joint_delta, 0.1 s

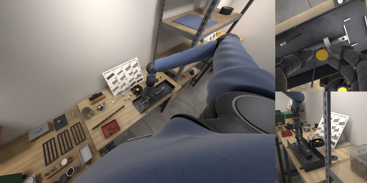R joints 79 58 -111 123 -67 -22 75, 525 -330 927, 0 -1 -100, 23 97 -1, 31, tips 0 -28 177, 15 26 178, -15 26 178. Torso joints 921. Base. Head -24 55. Camera 122 -38 1726, 52 -23 -82, -41 -91 0

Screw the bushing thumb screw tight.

R512499486500509503254500t500500499i500500500m500501500 B500500500
